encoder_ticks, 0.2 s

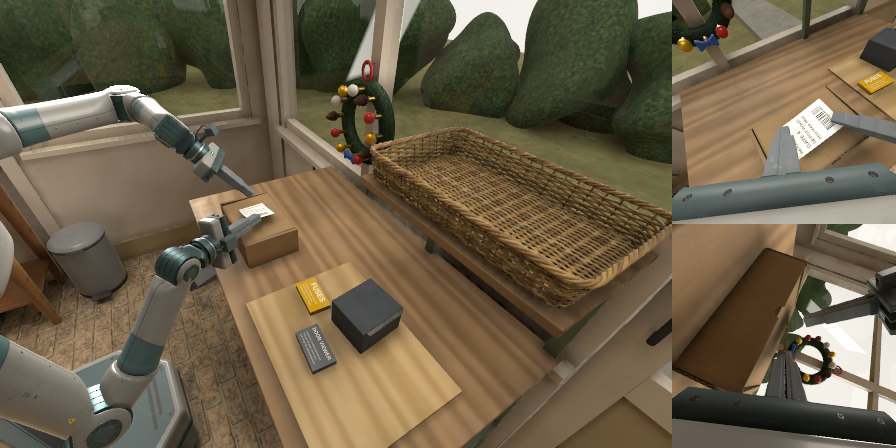R joints 12 9 -15 129 -158 55 -107, 645 -69 113, 86 49 -15, 1 26 96, 0. L joints 88 34 -88 117 -128 69 62, 674 39 135, 59 -31 -75, -47 -88 0, 0. Torso joints 635. Base. Camera 427 -770 642, 46 64 -61, 83 -56 3
2180,2147,1878,3512,248,2673,835,0,3045,2430,1041,3376,592,2829,2752,0,635,0,0,2048

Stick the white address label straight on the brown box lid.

2172,2151,1880,3506,254,2659,829,0,3040,2413,1039,3375,580,2836,2769,0,635,0,0,2048
